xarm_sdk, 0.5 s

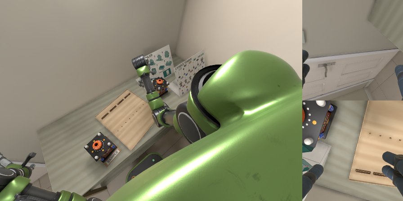R 588 -390 243, 1 5 -100, -50 87 4, 90, tips 0 -54 145, 12 53 147, -12 53 147. L 524 427 301, 80 37 -47, -43 -20 -88, 126, tips 0 75 145, 12 -74 147, -12 -74 147. Base. Head -40 57. Camera 88 -44 901, 42 -34 -84, -64 -77 0
right.set_servo_cartesian([587.6, -390.2, 242.9, 177.9, 1.8, -150.0])
right.set_gripper_position(605)
right.move_thumb(0.0, -53.9, 145.3)
right.move_index(11.5, 52.9, 146.9)
right.move_middle(-11.5, 52.9, 147.0)
left.set_servo_cartesian([524.0, 426.8, 300.9, -118.2, 0.0, -65.4])
left.set_gripper_position(850)
left.move_thumb(0.0, 75.2, 145.4)
left.move_index(11.5, -74.1, 146.5)
left.move_middle(-11.5, -74.1, 146.5)
base.move(0.0, 0.0, 0.0)
head.move(-39.5, 57.3)

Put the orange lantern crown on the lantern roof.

finish()
